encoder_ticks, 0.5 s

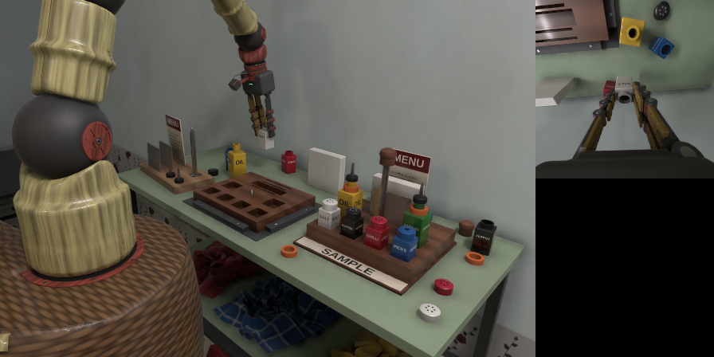R joints -11 21 32 71 -7 45 31, 734 113 138, 21 -5 -98, 26 97 0, 34. Torso joints 218. Base. Camera -282 -546 460, 78 50 -37, 54 -84 1
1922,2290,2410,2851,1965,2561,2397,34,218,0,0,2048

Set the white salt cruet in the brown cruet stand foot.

1930,2097,2472,3050,1963,2500,2385,30,217,0,0,2048
